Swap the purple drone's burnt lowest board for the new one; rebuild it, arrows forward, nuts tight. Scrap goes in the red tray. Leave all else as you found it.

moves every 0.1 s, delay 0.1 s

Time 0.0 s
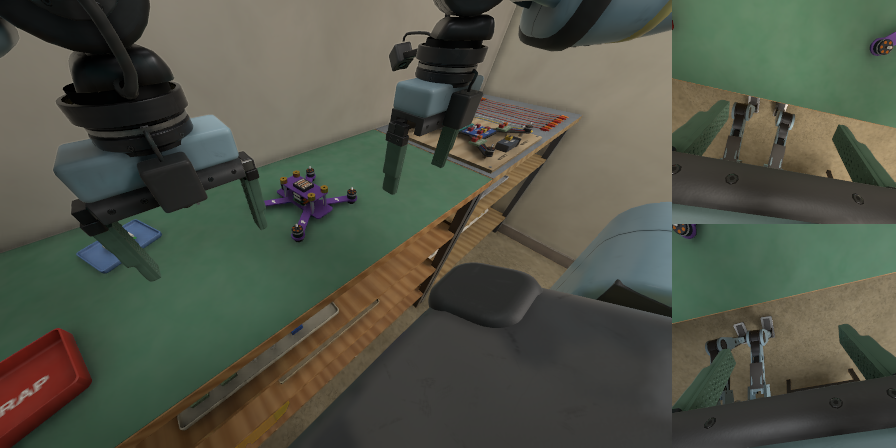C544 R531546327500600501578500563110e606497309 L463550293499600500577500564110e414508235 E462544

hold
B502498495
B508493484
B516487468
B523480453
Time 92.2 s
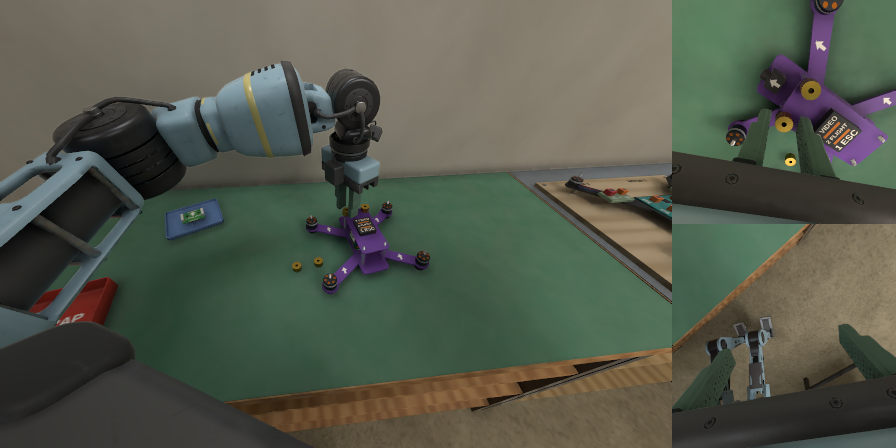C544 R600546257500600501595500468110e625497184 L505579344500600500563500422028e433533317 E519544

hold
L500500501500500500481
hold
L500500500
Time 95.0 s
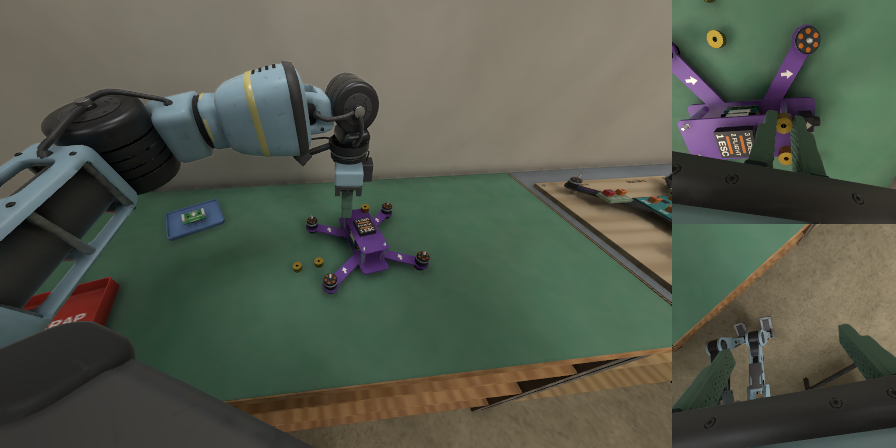C544 R600546257500600501595500468110e626497184 L505580344500600501479499598016e433530317 E519544

L501502500499443500500e500496499
L501501500499444500500
L501501500499443500500
L501501500499443500500
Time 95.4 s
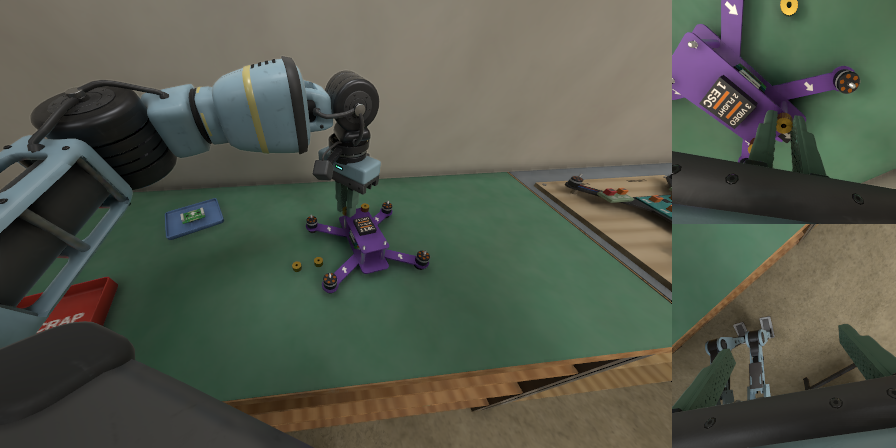C544 R600545257500600501595500468110e625497184 L505579344500600500414500550016e433528316 E519544

L501501501499443500500
L501501501499443500500e502493499
L501501501500444501500
L500501501500444501500
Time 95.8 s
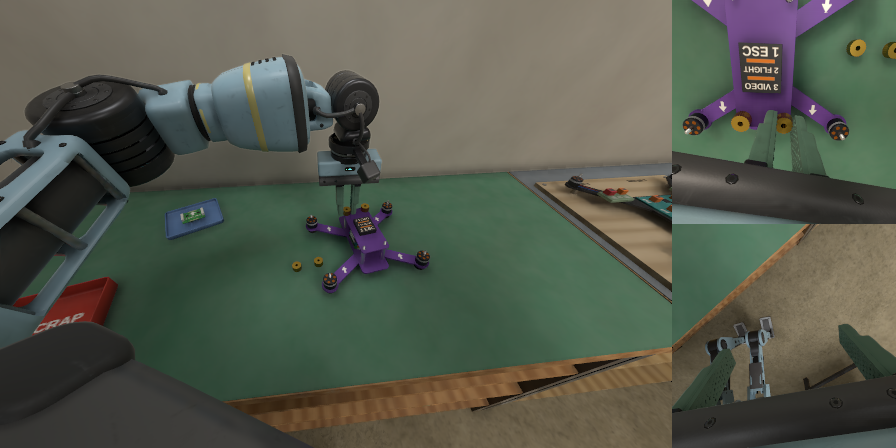C544 R600546257500600501595500468110e625497184 L505579344500600500405500469016e433525316 E519544

L500501500500443501500
L500501500500443501500
L500500500499444501500
L500500500499448501500
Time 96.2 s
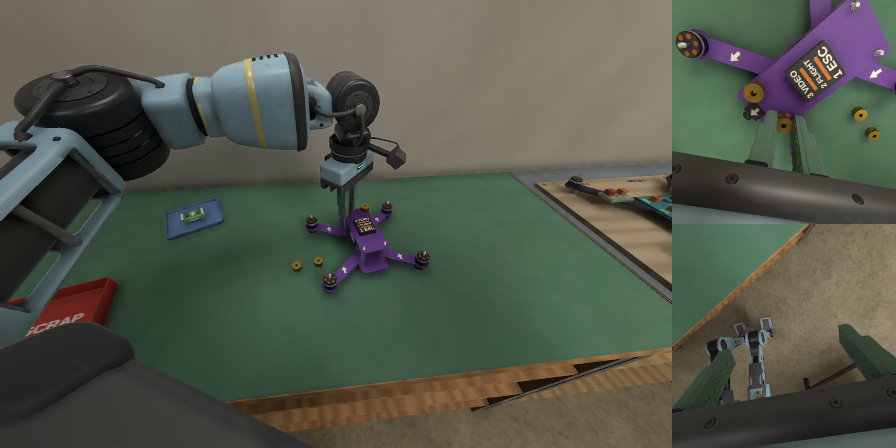C544 R600546257500600501595500468110e625497184 L505579344500600501460501408016e434524315 E519544

L500500500499467500500
L500500500500488500500
hold
hold
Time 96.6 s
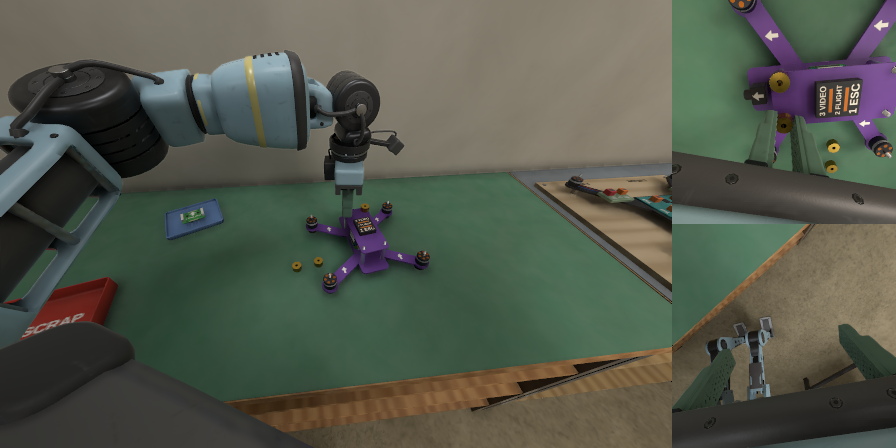C544 R600546257500600501595500468110e625497184 L505579344500600500499500400016e434523315 E519544

L500500500500500500510
L500500500500500500509
hold
hold
